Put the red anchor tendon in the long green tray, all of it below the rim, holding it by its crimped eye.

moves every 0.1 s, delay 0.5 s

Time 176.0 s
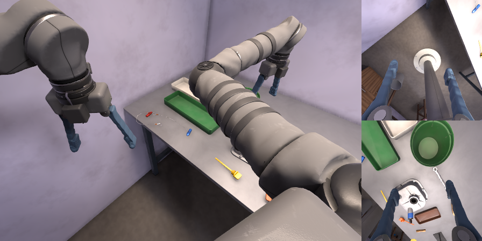C545 R585612395500600500588500547124e517560348 L452588316500600500600500507124e384522268

hold
Re502508500
Re505520500
Re509529499
Re511532499
Re513531498
Re514529498
Re514526498
Re514523498
Re513520498
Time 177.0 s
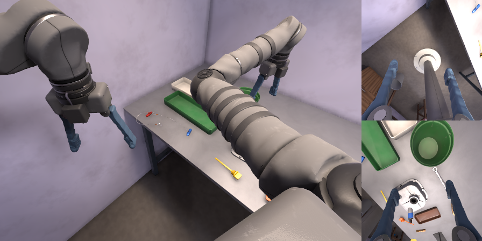C545 R585611395500600500588500547124e518566348 L452588316500600500600500507124e384522268

R495501500501500500460 L499500500
R486502502504500500460e494515493 L498500499
R469504504509500500460 L496500498
R452506506514501500500 L494500496
R437509508517501500460 L491500495
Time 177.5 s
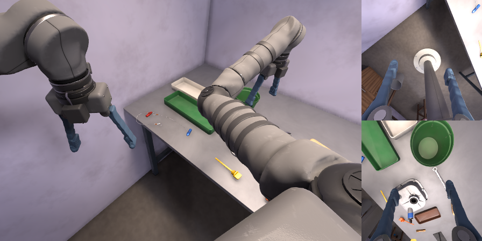C545 R585612395501600500588499547124e525580347 L452588316500600500600500507124e384522268

R427510509519501500460 L489500494
R423512509521500500460 L486500493
R422512509522501500460e465550442 L485500492
R422513508522501500468 L484500491
R422514508522501500500e490556436 L484500491
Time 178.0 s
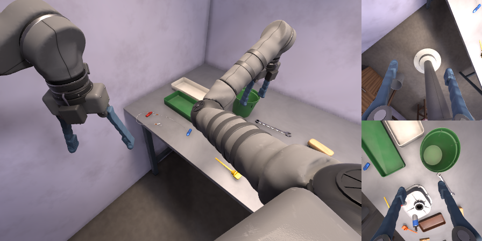C545 R571613397501599514589492546084e515589339 L450588315500600500600500507124e382522266

R422515508519500500500e510556443 L484500491
R423518508515500500500e527552456 L484500491
R423521509510499501500e533540472 L484500492
R423525509e524524485 L485500492
R424528509e510510492 L486500493
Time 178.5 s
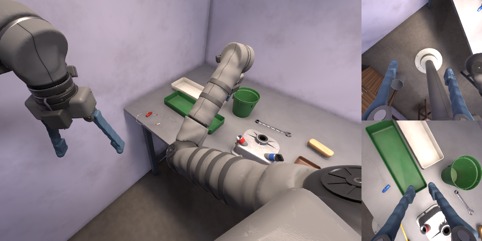C545 R541618401503591542589478540036e502605320 L444588312500600500600500507124e378522262

R427531509e499502496 L489500494
R432535509e496499498 L491500495
R438539509e498499500 L494500496
R452540507 L496500498
R470536505 L498500499
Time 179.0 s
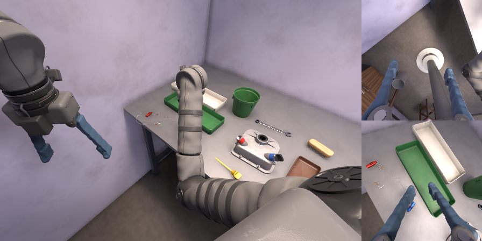C545 R508626404504582557589471535036e509625302 L437588309500600500600500507124e373522256

R486527503
hold
R500506502
hold
hold
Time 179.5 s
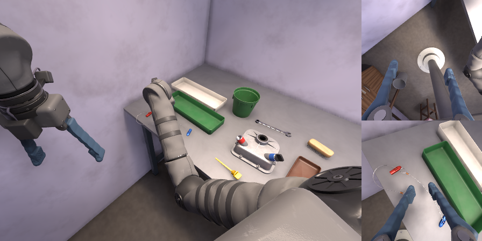C545 R480643408503582557589471536036e508625301 L434588307500600500600500507124e371522253

hold
hold
R500504497
R500508493500501500500
R500512492
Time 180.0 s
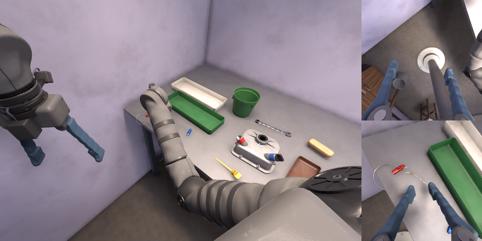C545 R478647408503582557589472536036e509626301 L434588307500600500600500507124e371522253

R500514494500501499500
R500512498
R500510499
R500506500
hold
hold
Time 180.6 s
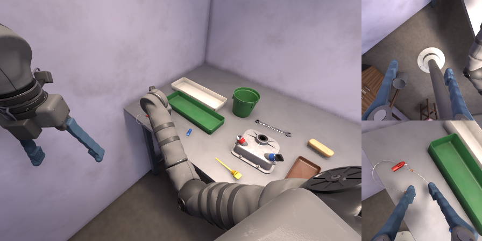C545 R479650406504582557589472535036e510627299 L434588307500600500600500507124e371522253

R491501503
R482501506
R470501510
R464501513
R463501513
R464501512
